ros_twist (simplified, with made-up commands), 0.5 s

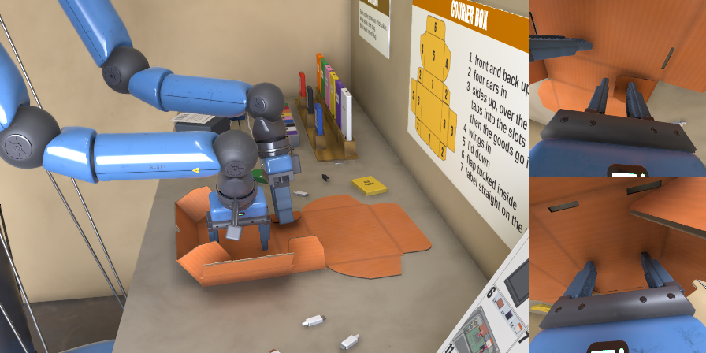R 488 -64 19, -10 33 -94, -96 -28 0, 80. L 562 32 31, 13 -18 -97, -28 94 -21, 33. Base. Camera 683 -981 557, -14 91 -40, 99 12 -6

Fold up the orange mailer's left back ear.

right_twist: {linear: {x: 0.000, y: 0.000, z: 0.000}, angular: {x: 0.00, y: 0.00, z: 0.00}}
right_gripper: {position: 0.080}
left_twist: {linear: {x: 0.005, y: 0.000, z: -0.004}, angular: {x: 0.00, y: 0.00, z: 0.00}}
left_gripper: {position: 0.033}
cmd_vel: {linear: {x: 0.000, y: 0.000}, angular: {z: 0.000}}
